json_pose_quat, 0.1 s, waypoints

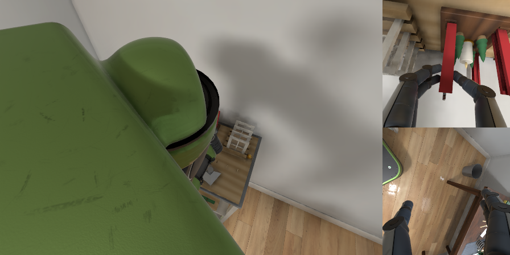R 339 -317 110, 40 -15 -90, 85 -31 43, 126, tips 0 -75 146, 12 74 147, -12 74 147. L 380 567 159, 57 51 -64, -68 73 -3, 16, tips 0 17 145, 12 -15 146, -12 -16 146. Base. Head 68 55. Camera 59 67 998, 22 54 -81, 93 -38 0
{"right": {"position": [0.339, -0.317, 0.110], "rotation": [0.179, 0.800, 0.559, 0.125], "gripper": 0.126, "thumb": [0.000, -0.075, 0.146], "index": [0.012, 0.074, 0.147], "middle": [-0.012, 0.074, 0.147]}, "left": {"position": [0.380, 0.567, 0.159], "rotation": [0.399, -0.339, 0.840, 0.144], "gripper": 0.016, "thumb": [0.000, 0.017, 0.145], "index": [0.012, -0.015, 0.146], "middle": [-0.012, -0.016, 0.146]}, "base": [0.000, 0.000, 0.000], "head": [1.181, 0.952]}

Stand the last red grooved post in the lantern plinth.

{"right": {"position": [0.340, -0.317, 0.111]}, "left": {"position": [0.380, 0.565, 0.152], "rotation": [0.399, -0.337, 0.842, 0.137], "gripper": 0.001, "thumb": [0.000, 0.008, 0.142], "index": [0.012, -0.007, 0.143], "middle": [-0.012, -0.008, 0.143]}, "head": [1.176, 0.953]}
